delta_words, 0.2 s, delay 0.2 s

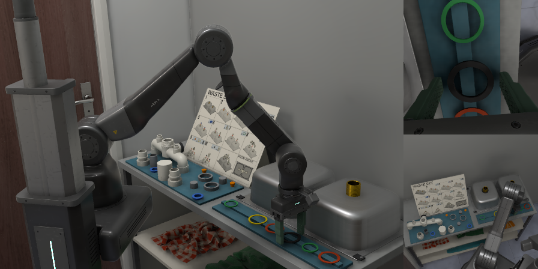R 214 752 1281, 0 100 0, -81 0 -59, 71. Base. Camera 781, -2 33 95, 100 5 0

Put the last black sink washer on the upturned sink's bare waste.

R right 1 up 2 tipaway 0 close 23
